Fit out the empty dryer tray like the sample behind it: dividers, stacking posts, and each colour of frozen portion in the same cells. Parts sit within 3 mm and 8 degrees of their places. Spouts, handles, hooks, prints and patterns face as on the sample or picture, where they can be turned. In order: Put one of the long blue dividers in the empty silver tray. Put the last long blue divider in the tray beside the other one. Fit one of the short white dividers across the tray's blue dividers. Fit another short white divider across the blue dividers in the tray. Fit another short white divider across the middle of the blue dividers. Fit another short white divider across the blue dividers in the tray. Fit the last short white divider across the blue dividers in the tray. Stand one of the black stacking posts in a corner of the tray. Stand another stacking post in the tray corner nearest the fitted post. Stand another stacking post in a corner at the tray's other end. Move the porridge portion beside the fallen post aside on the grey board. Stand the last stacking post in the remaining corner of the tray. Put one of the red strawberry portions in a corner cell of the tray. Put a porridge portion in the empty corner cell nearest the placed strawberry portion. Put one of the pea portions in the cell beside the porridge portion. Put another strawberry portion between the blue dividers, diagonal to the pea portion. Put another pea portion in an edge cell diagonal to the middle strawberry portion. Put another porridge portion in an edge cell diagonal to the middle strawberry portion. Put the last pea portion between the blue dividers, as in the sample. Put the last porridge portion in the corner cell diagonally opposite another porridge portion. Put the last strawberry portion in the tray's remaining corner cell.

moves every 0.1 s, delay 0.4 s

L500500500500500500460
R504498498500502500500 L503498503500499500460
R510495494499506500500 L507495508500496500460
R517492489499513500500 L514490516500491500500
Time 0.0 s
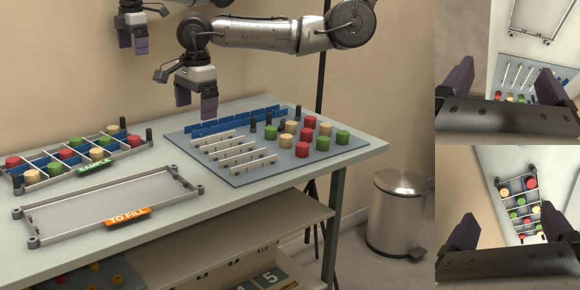C524 R437588620500600500558500419094e499550672 L486599524500600500442500581094e568550523

R522489485498519500500 L521484525500485500500
R524487483497524501500 L526481530500479500460
R525487483497528501500 L528480532500475500460
R524488484498529501500 L527480532500473499460
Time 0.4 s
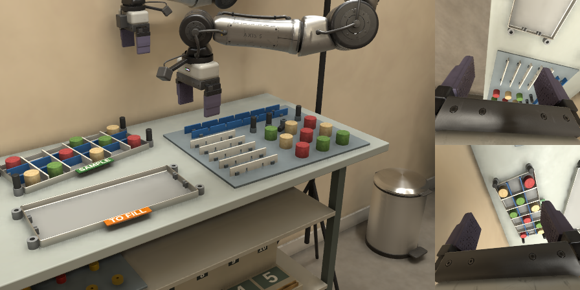C524 R439586618500600499553499415094e501551671 L488598526500600500438500579089e569551524

R523488484498529501500 L526481531500472499500
R523487484497529501500 L526481532500473500500
R524487484497529502500 L528480532500473500500
R525487484498528502500 L528480532500474500500
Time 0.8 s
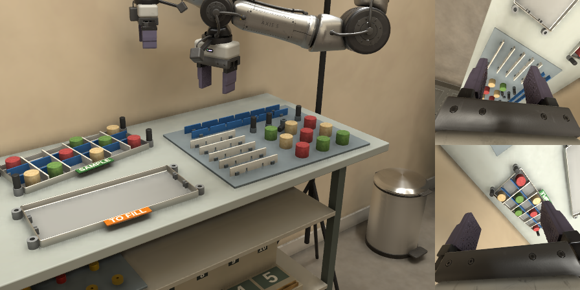C524 R450581611498600496517496402094e512555662 L499589539499600500416500554053e579555535

R524487483499526502500 L526480531500478500500e520497535
R521489485499520502500 L521484525500484499500
R517491488499513501500 L515489518500490499500
R510494493500507501500 L508494511500495500500
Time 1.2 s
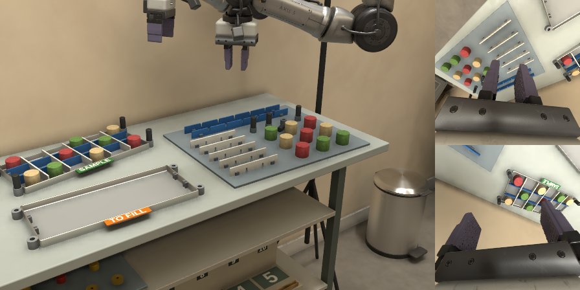C524 R461574603492599494469492405094e530557647 L513579554499600500401499511026e591557557

hold
R501500499
hold
L500500500
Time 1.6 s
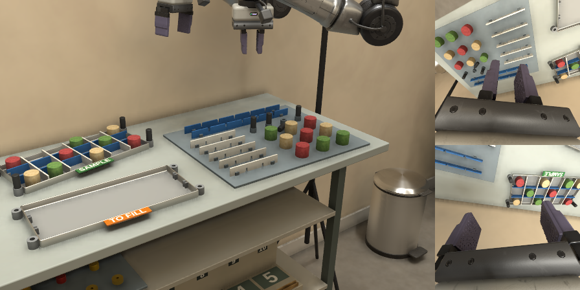C524 R468571598489599495449490415094e538556640 L520574562500600500400500494026e596556565

B500500497
B501500491
B501500482
B501500472
B502500463
